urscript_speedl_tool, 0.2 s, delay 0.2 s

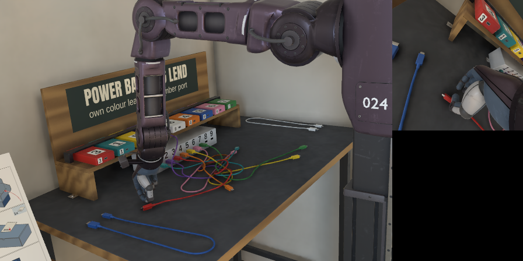R -167 468 973, 10 98 -17, -48 20 85, 5, tips 14 27 90, 15 52 92, 5 37 63, -8 34 56, -18 33 50. Base. Camera 1322, -2 29 96, 100 9 0

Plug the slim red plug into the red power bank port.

speedl(in_tool([-0.001, -0.009, 0.009, 0.00, 0.00, 0.00]), a=5)
rq_move(238)
set_thumb([0.000, 0.000, 0.000])
set_index([0.000, 0.000, 0.000])
set_middle([0.000, 0.000, 0.000])
set_ring([0.000, 0.000, 0.000])
set_little([0.000, 0.000, 0.000])
set_base([0.000, 0.000, 0.00])
